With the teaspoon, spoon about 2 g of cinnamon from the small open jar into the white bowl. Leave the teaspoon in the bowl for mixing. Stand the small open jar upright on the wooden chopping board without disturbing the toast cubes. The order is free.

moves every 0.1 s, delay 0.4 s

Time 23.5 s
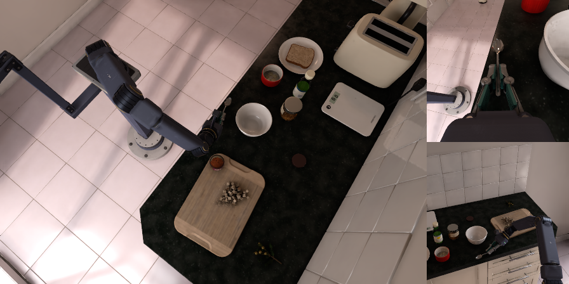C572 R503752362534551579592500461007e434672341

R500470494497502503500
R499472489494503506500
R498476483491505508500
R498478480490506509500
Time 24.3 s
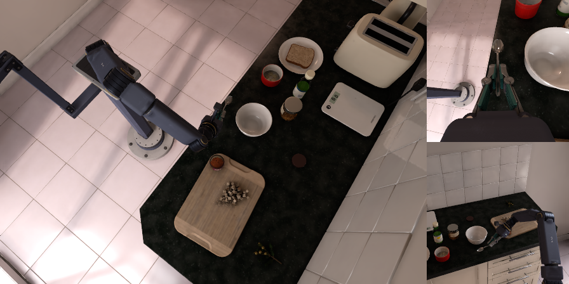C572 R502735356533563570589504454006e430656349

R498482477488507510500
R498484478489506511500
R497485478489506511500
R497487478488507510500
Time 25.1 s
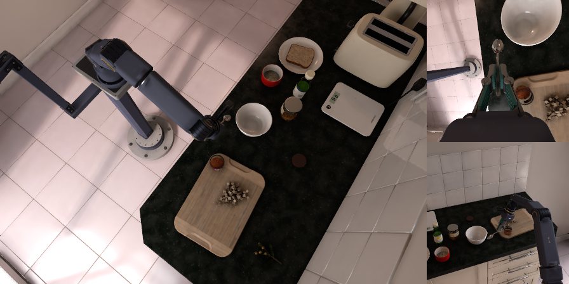C572 R500719338520590539576512436006e433647360

R497494478488507510500
R497495477488507510500
R497495477488506510500
R497495478488506510500
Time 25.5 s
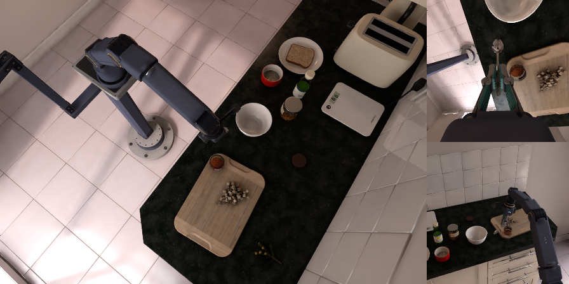C572 R498714326506598518566510425006e439649364

R497495479488507510500
R498496482490506509500
R498497486493504507500
R499499492496502504500
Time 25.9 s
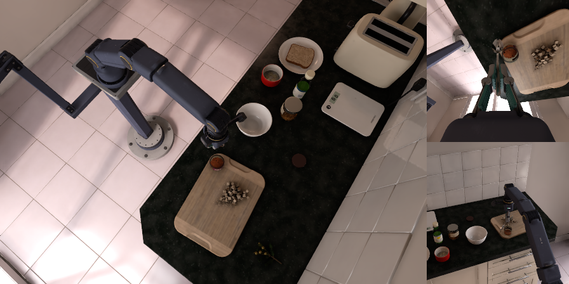C572 R496712316491600501556505418006e445655364

R500500496497501502500
R500500498
hold
hold
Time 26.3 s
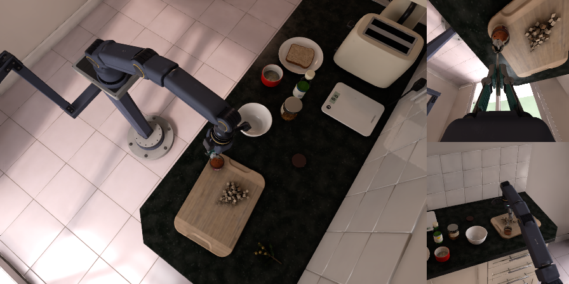C572 R495710309479597489549501413006e450663362

hold
hold
R500505500499500502500
R500511500498500503500
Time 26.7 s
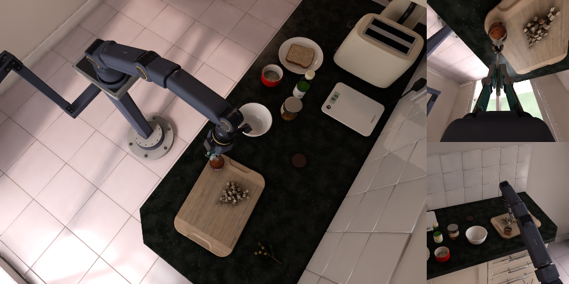C572 R495710309478597487549500413006e450663362

R501518500498500505500
R502523501497500506500
R500524501497500505500
R498521499
R498517498
R499513499
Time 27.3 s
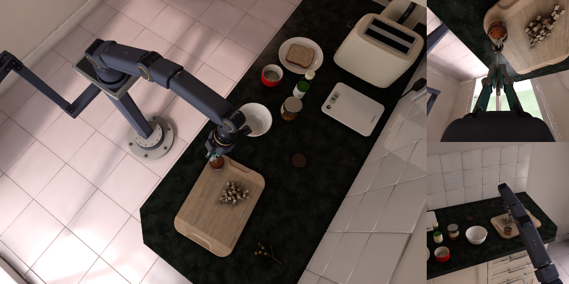C572 R495714309473595485549500413006e452666363

R498509499501500498500
R497506498503500495500
R495503497505500492500
R494502497505500490500
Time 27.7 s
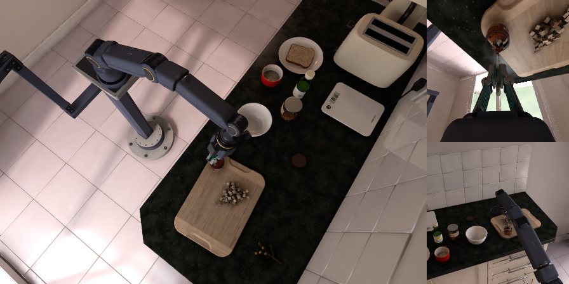C572 R495724308469593483549500413006e454668364

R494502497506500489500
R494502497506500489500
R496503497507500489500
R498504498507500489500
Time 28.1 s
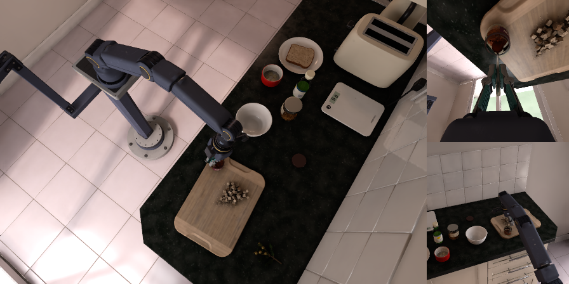C572 R493727307475596487549500413006e451664363

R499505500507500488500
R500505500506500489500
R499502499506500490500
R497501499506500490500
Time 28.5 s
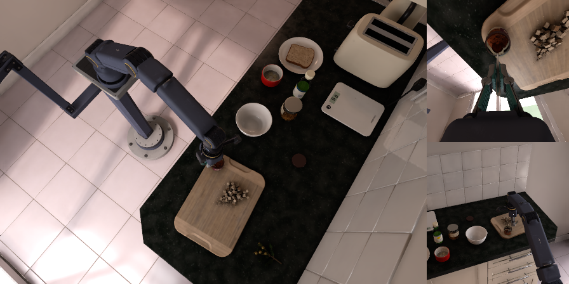C572 R491728306494600497549500413006e442656359

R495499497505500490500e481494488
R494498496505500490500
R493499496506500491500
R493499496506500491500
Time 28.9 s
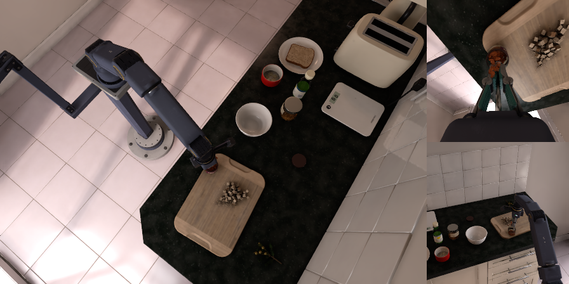C572 R491730306509599505549500413004e437654357

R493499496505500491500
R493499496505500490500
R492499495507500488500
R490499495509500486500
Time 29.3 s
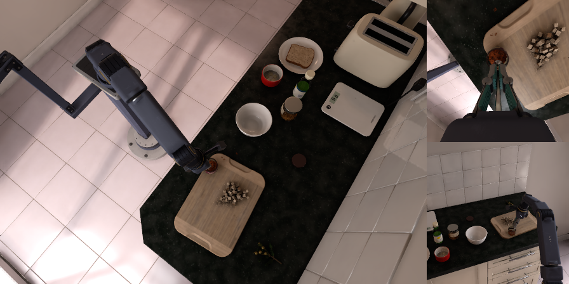C572 R488730305524596513549500413004e429652352

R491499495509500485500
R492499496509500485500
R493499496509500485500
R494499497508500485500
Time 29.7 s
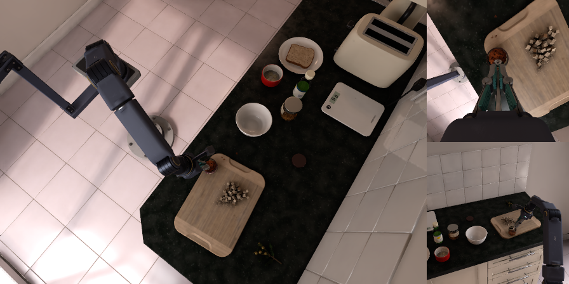C572 R485729303541588523549500413004e419652345

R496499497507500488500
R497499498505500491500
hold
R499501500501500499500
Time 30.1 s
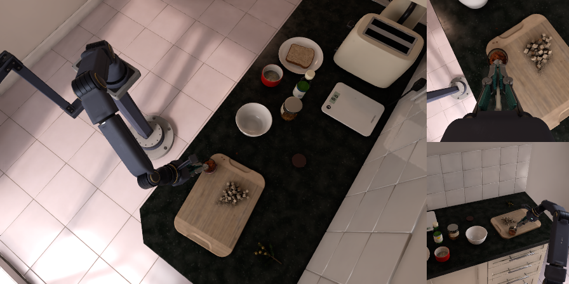C572 R481729301560572534549500413004e409657338

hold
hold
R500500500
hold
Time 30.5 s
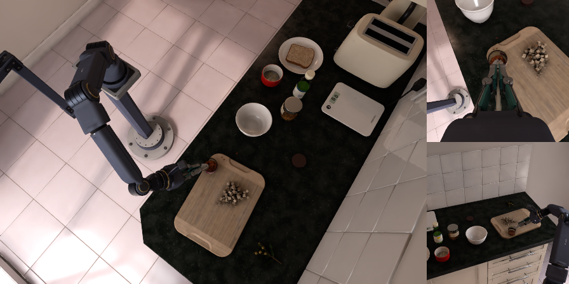C572 R480728300568563538549500413004e406659336

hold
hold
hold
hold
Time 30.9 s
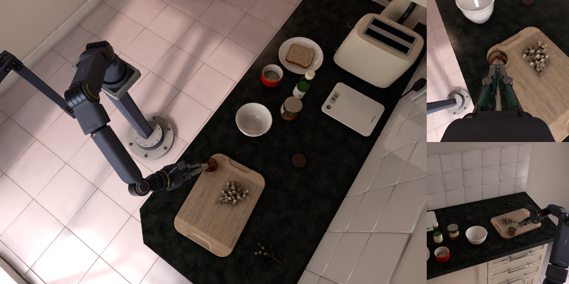C572 R480728300568563538549500413004e406659336

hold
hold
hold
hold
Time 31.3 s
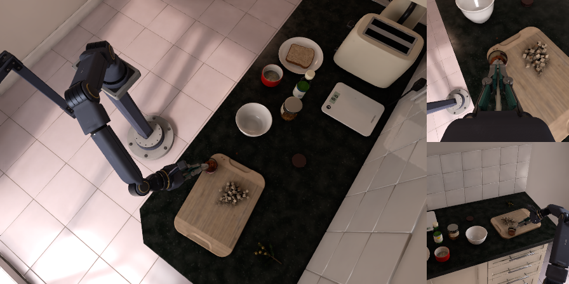C572 R480728300568563538549500413004e406659336

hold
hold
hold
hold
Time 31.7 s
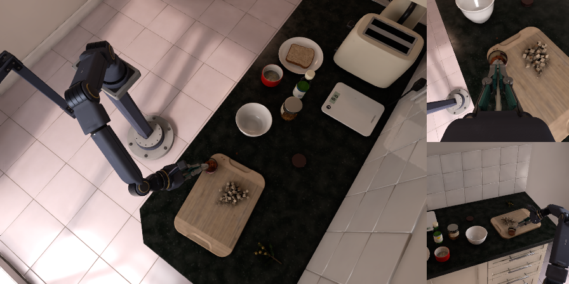C572 R480728300568563538549500413004e406659336

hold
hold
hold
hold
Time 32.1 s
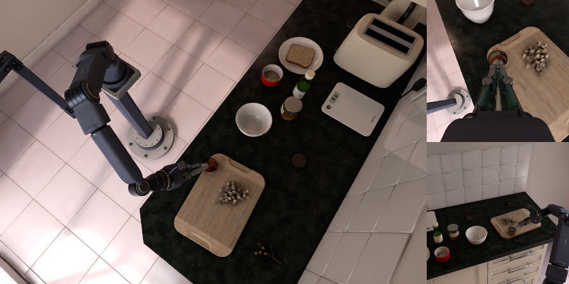C572 R480728300568563538549500413004e406659336

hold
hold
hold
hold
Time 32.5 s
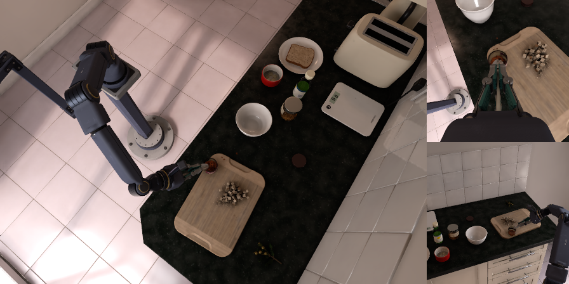C572 R480728300568563538549500413004e406659336

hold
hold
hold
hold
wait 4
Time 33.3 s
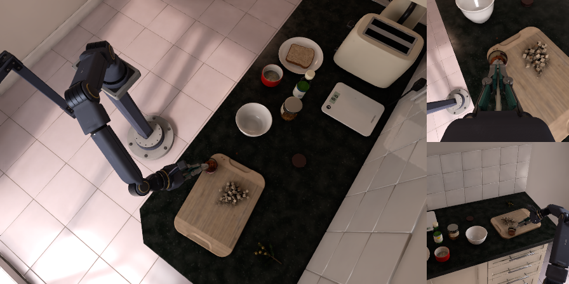C572 R480728300568563538549500413004e406659336

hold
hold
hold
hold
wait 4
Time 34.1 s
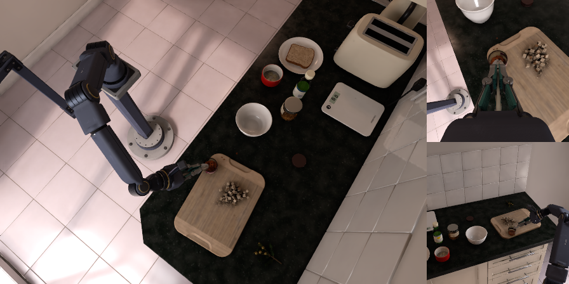C572 R480728300568563538549500413004e406659336

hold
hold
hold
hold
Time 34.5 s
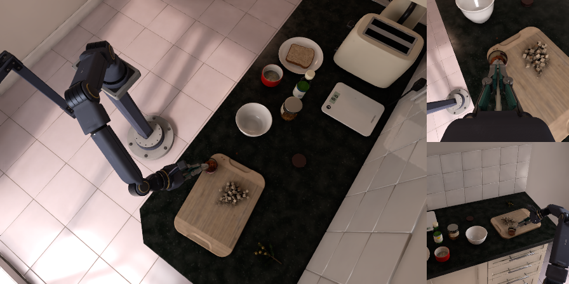C572 R480728300568563538549500413004e406659336

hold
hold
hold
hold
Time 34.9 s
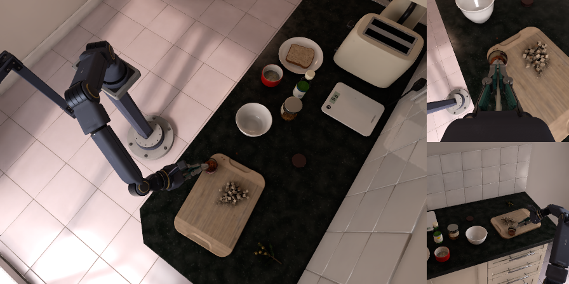C572 R480728300568563538549500413004e406659336

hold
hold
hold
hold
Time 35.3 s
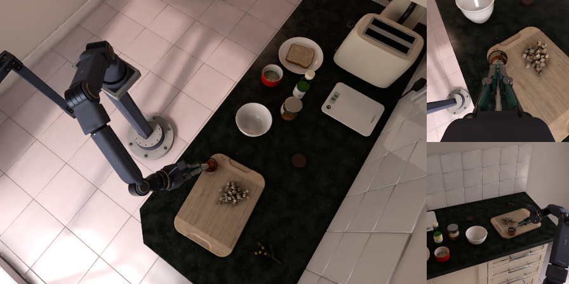C572 R480728300568563538549500413004e406659336

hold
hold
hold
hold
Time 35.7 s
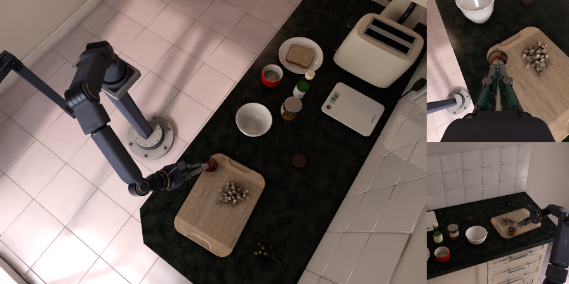C572 R480728300568563538549500413004e406659336

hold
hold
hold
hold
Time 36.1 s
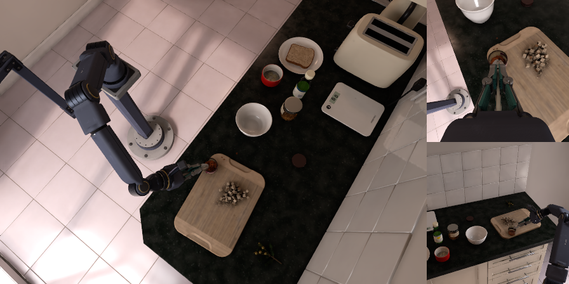C572 R480728300568563538549500413004e406659336

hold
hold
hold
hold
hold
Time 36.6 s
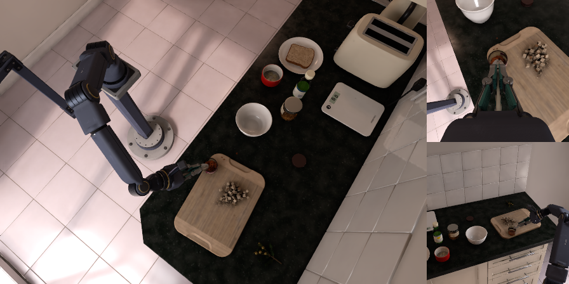C572 R480728300568563538549500413004e406659336

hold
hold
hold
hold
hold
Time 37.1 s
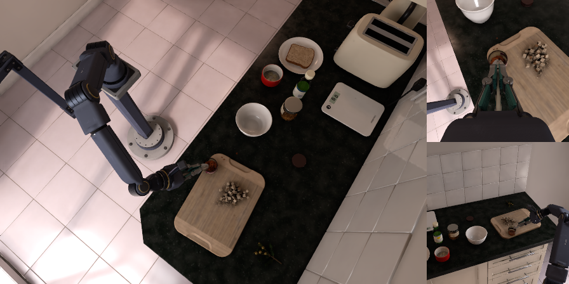C572 R480728300568563538549500413004e406659336

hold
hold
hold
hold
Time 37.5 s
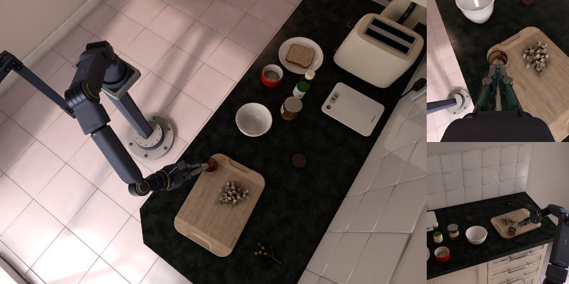C572 R480728300568563538549500413004e406659336

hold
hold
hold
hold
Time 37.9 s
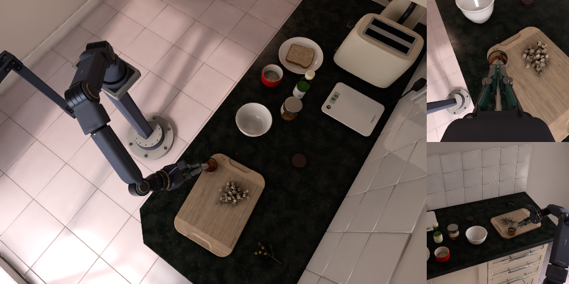C572 R480728300568563538549500413004e406659336

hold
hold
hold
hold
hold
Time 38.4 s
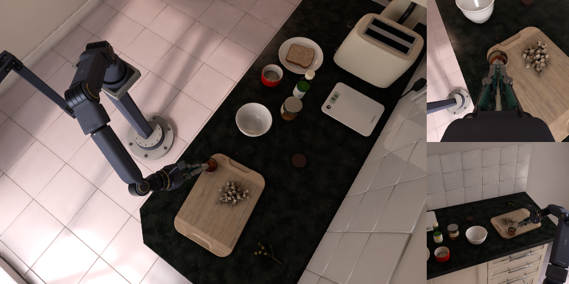C572 R480728300568563538549500413004e406659336

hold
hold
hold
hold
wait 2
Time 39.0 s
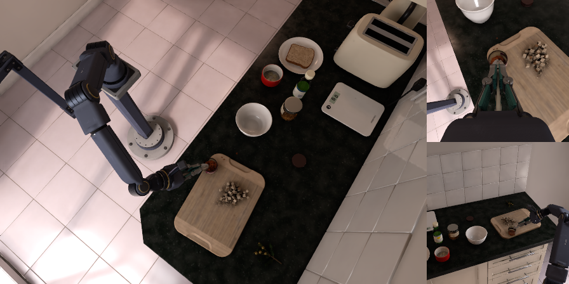C572 R480728300568563538549500413004e406659336

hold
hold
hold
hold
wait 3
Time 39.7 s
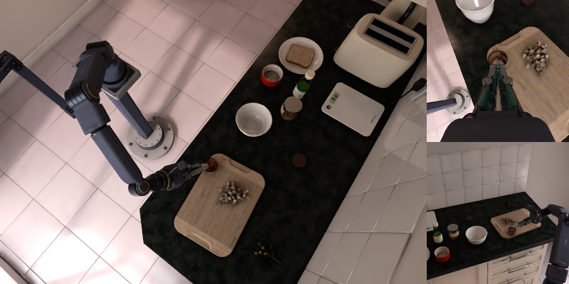C572 R480728300568563538549500413004e406659336

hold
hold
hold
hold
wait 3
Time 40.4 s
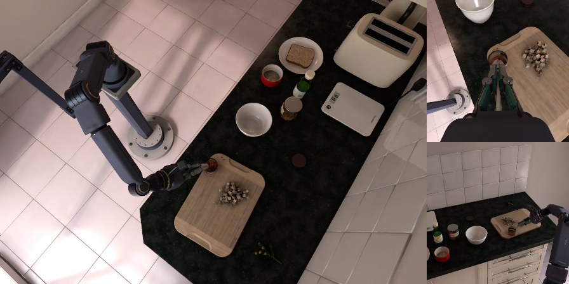C572 R480728300568563538549500413004e406659336

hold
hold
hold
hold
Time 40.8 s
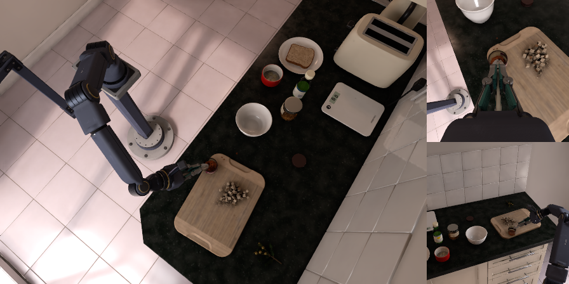C572 R480728300568563538549500413004e406659336

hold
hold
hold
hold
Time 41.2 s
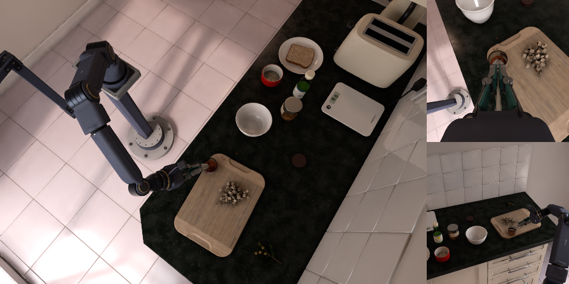C572 R480728300568563538549500413004e406659336

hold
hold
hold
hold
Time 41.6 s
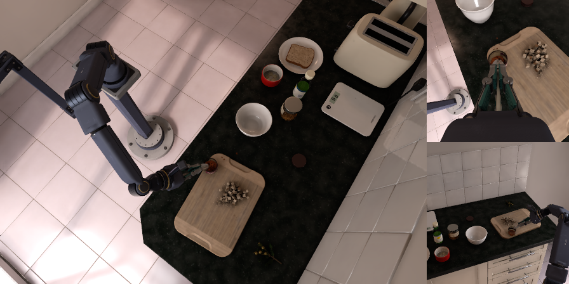C572 R480728300568563538549500413004e406659336

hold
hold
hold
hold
